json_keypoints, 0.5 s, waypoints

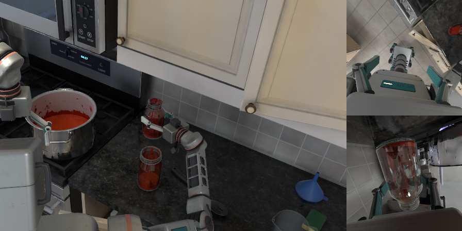R 792 -457 1104, 86 50 -10, -51 86 0, 95. L 343 11 1368, 0 0 -100, 0 -100 0, 144. Camera -500 -203 2115, 77 -21 -60, -18 -98 10
{"right": {"points": [689.1, -517.4, 1116.0, 821.2, -506.7, 1104.4, 763.0, -407.4, 1104.1]}, "left": {"points": [343.1, 10.5, 1487.9, 343.0, -71.4, 1367.9, 343.0, 92.6, 1367.9]}}

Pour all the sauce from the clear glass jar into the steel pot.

{"right": {"points": [658.4, -416.5, 1218.3, 785.0, -393.7, 1208.1, 734.8, -313.0, 1207.7]}, "left": {"points": [342.5, 10.7, 1488.0, 342.4, -71.3, 1368.0, 342.5, 92.7, 1368.0]}}
